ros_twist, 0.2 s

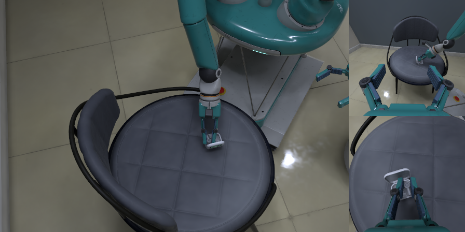R 578 63 502, 56 32 -76, 49 -87 0, 16. L 381 338 733, 81 -55 -22, -57 -82 -4, 96. Camera 1162 358 1722, -42 -31 -85, -53 85 -5

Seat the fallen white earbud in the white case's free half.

right_twist: {linear: {x: 0.002, y: -0.002, z: -0.012}, angular: {x: 0.00, y: 0.00, z: 0.00}}
right_gripper: {position: 0.031}
left_twist: {linear: {x: 0.000, y: 0.000, z: 0.000}, angular: {x: 0.00, y: 0.00, z: 0.00}}
left_gripper: {position: 0.096}
